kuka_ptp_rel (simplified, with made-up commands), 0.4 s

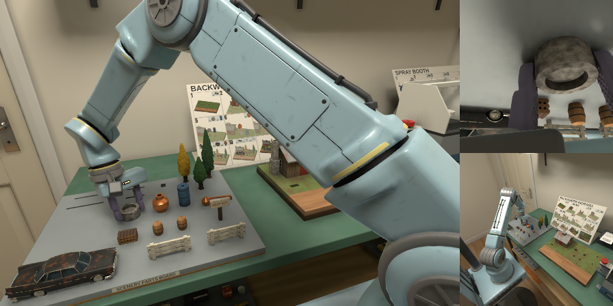R joints -31 49 14 85 -28 69 -1, 479 357 34, -18 -10 -98, 50 -87 0, 43. Torso joints 519. Base. Camera -37 244 370, 88 -26 -39, -29 -96 -3

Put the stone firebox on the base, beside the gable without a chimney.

PTP_REL {A1 0.85, A2 -3.43, A3 0.17, A4 0.09, A5 -0.36, A6 4.04, A7 -1.97}
GRIP(38.5)
